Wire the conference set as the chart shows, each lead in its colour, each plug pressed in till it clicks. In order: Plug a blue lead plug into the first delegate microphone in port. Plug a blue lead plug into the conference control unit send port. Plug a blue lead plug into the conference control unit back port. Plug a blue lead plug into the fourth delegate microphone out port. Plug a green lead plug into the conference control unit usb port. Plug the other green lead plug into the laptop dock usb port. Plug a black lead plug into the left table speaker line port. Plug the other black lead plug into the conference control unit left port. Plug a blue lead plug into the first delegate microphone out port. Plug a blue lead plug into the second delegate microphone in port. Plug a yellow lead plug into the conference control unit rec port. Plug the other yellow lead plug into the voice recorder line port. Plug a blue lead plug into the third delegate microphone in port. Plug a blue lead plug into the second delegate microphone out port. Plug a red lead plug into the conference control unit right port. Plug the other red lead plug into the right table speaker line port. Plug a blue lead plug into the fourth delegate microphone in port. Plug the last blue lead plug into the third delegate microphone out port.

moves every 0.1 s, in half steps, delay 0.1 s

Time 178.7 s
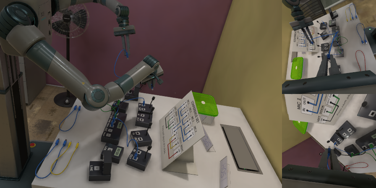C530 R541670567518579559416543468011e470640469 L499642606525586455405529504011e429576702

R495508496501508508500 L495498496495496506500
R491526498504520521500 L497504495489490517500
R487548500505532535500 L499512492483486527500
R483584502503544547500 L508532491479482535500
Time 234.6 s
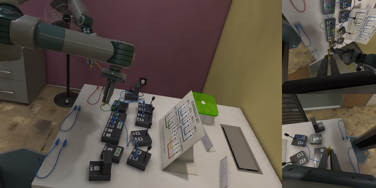C530 R477680519483587454408503538011e491588475 L449649564526570433592460494011e380565669

B468518431
B466520426
B466521423
B466521422
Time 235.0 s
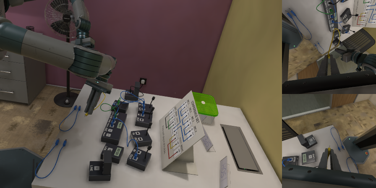C530 R458680491474587459418502557011e463588445 L440649541511570430588460475011e394565658

B467520424
B468519429
B471517436
B475515445
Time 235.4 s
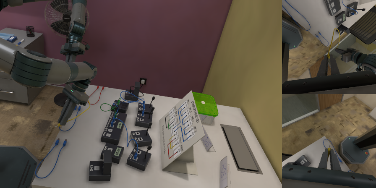C530 R432680466466587465432503573011e427588420 L426649519496570429581460456011e407565643

B480512455
B485508466
B490505479
hold
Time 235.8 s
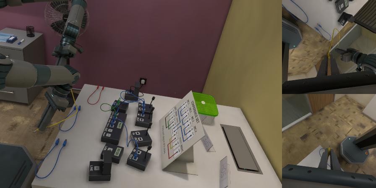C530 R416680455462587469441503581011e402588409 L416649508487570430575460447011e413565632

hold
hold
hold
hold
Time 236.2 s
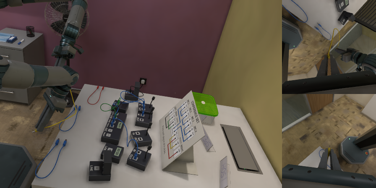C530 R415680455461587470442503581011e400588408 L416649508487570430574460446011e414565631

R497496500 L494496501
R504496501503500497500 L500494503501502496500
R516498503503500493500 L508488506500506490500
R543498504511500480500 L524472515500514474500
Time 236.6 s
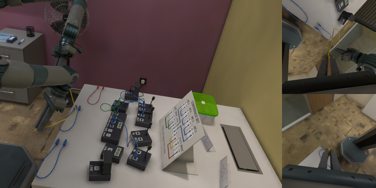C530 R416680455462588470442503581011e399588408 L416648508487570430574459446011e413565631

R571498508519502467500 L539458522503522458500
R598502513529502454500 L553452530505532443500
R614510518534502445500 L558454534509538432500e482452516
R622520524538502441500 L559466538511542429500e483454512
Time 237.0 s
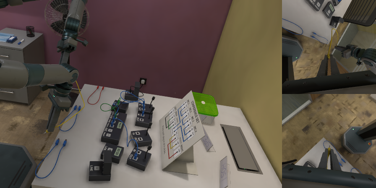C530 R429680456481596482443504582011e396587404 L423642512496574433552444435011e411560634

R624526531539502439500 L558478537515542427500
R623530536541502438500 L555494537518544430500
R621536539541502438500 L551508536521544430500
R618540542542502439500 L547522538524544432500
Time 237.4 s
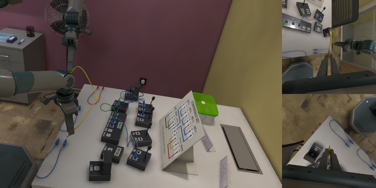C530 R451685462516599505446505584011e390592396 L434639518512578438505437422011e408552636

R614542547541502440500 L542536537527544432500
R609546550540502445500 L539550537530544434500
R606548553537502448500 L535566536533544437500e516534490
R601556556532502454500 L531584535535544441500
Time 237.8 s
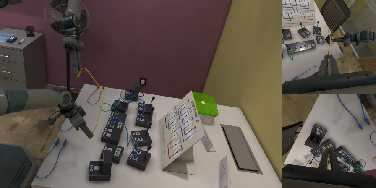C530 R472693470547584527448502585011e384604394 L442646525529579446460459418011e408553636

R593562560527500460500 L525600533536542447500
R575570556519500474500 L517610530531534456500
R559572551510500485500 L511608524525524466500e521588484
R539566537 L503592518515514479500e514578489
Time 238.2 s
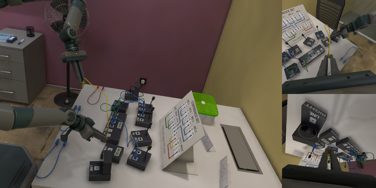C530 R488705479563568539448500585011e385622403 L446664530541579454433492427011e412563634

R521556525 L498568512
R508540512 L496540505
R502522504500502500500 L496518502501500498500
hold
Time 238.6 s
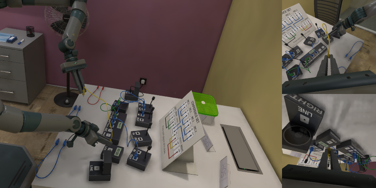C530 R492714483564566539448500586011e388629412 L447676532544578455429500429011e414575633

R497502500
hold
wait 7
R496496499
hold
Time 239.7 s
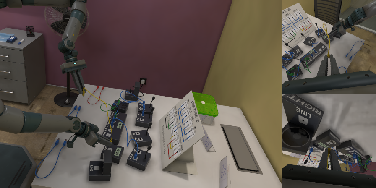C530 R492715483564566538449500586011e388630413 L447676532544578456429500429011e414576633

hold
R497498500
hold
R499500502
R500504500503500497500
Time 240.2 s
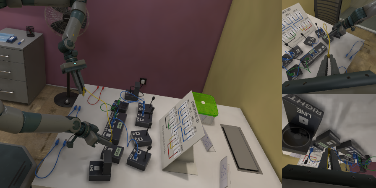C530 R492715483564566538449500586011e388630413 L447676532544578456429500429011e414576633

R503512500504500495500
R500514500
R499512502
R497510500
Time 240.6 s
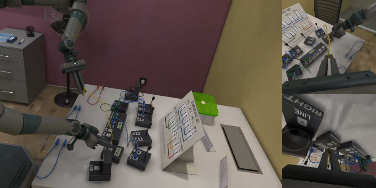C530 R493717483566564540449500586011e387632414 L447676532544578456429500429011e414576633

R496510502
R497510500
R497510500
R497508500
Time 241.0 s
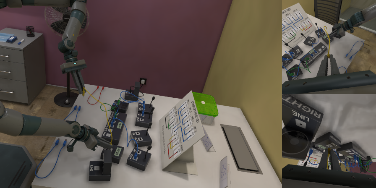C530 R493719483566564540449500586011e387633415 L447676532544578456429500429011e414576633

hold
hold
hold
R497506500
R497510500
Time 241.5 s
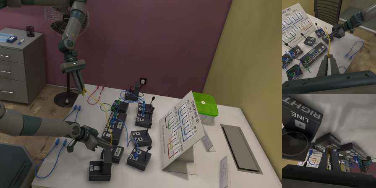C530 R493720483566564540449500586011e387634415 L447676532544578456429500429011e414576632

R497514500
R497518500
R497520500
R497522500
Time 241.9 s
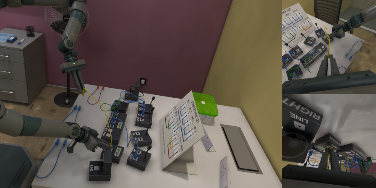C530 R493721483566564540449500586011e387635416 L446676532544578456429500429011e414576632

R497518500
hold
R497516500
L500500500
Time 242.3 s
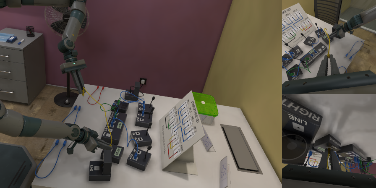C530 R493722483566563540448500586011e387635417 L446676532544578456429500429011e414576632

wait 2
R497508500
R497500500497500503515
R497500500497500503513
hold
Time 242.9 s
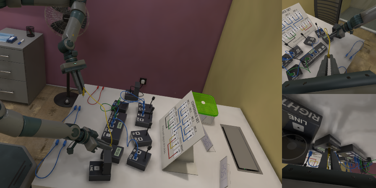C530 R493722483566564540449500586015e387635417 L447676532544578456429500429011e414576632

hold
R494492501
R490486497
R481478492
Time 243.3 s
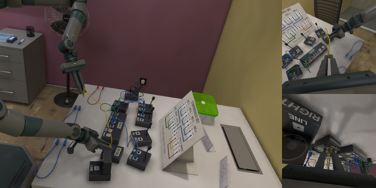C530 R493722483565564540448500586024e387635417 L447676532544578456429500429011e414576633

R462458480
R441436468
R423414455
R414400451
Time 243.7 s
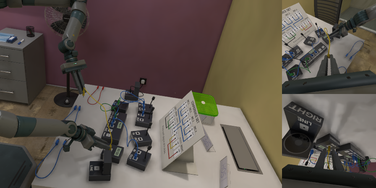C530 R488716480566565539449500586024e382633408 L447676532544578456429500429011e414576633

R412394449
R411394451
R411394451
R411394451
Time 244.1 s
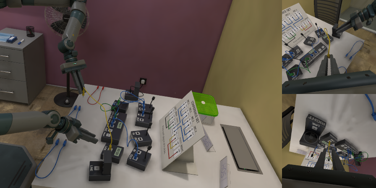C530 R473698471566564539449500586024e369625391 L447676532544578456429500429011e414576633

R411392451
R413392452
R417398456
R426410461
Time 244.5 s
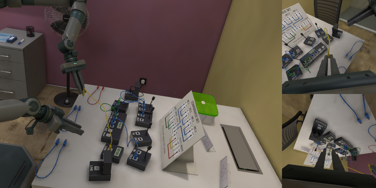C530 R457679462566564539449500586024e356612376 L447676532544578456429500429011e414576633

R446434471
R465460482
R485480493
hold
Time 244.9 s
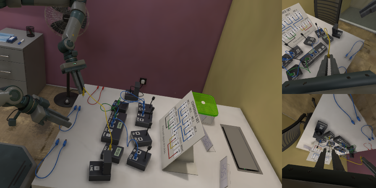C530 R447667455566564539449500586024e346602369 L447676532544578456429500429011e414576632

hold
hold
R496498502
hold
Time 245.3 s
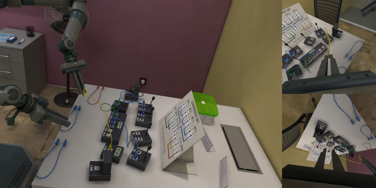C530 R446666455565564540449500586024e345602369 L447676532544578456429500429011e414576632

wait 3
R497498503
hold
hold
R497498503 L499504502
L498512499
L499534494
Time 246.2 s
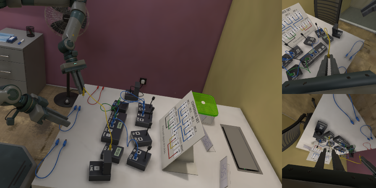C530 R446666455565564540449500586024e345602369 L447676532544578456429500429011e414576632

L503556490
L509578486498498499500e509570474
L514590483500494500500e509582464
L521596481500486500500e509586454
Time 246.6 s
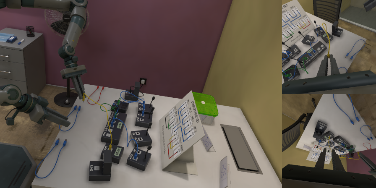C530 R446666455565564540449500586024e345602369 L448685530544578456429500429011e415584630

L530594478502476501500e509588445
Re506498502 L546586478500460503500
L562574481503446503500
L579556482502432501500
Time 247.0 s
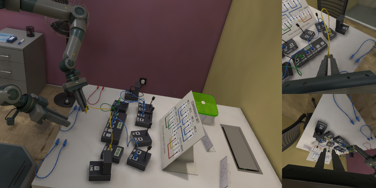C530 R446666455565564540449500586024e345602369 L453702526549579463439500421011e417599621

L591540486501428498500
L597528489498434496500e502556399
L599522493498446493500e500542408
L593520493499464494500e499530419
